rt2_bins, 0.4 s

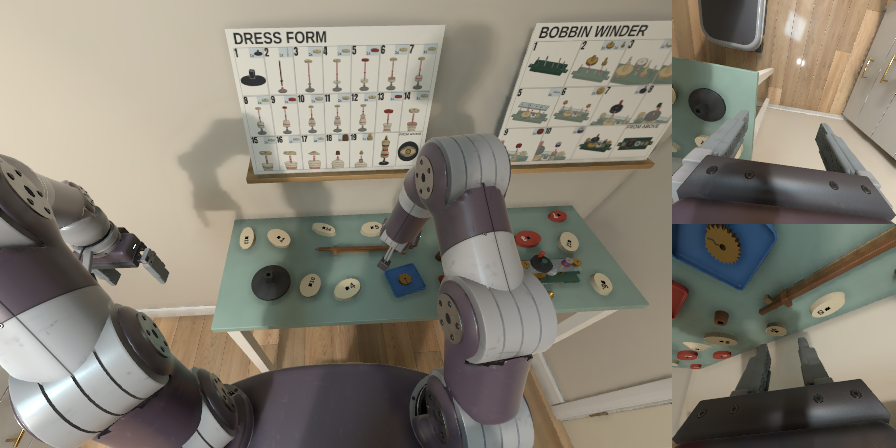R 513 -214 128, 59 -28 -76, 41 91 -1, 40. L 342 410 230, 0 0 -100, 0 100 0, 94. Base. Camera 18 -3 783, 63 -3 -78, -4 -100 0

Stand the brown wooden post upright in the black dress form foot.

0 122 155 119 111 119 74 147 128 128 128 128 128 128 0 128 128 128
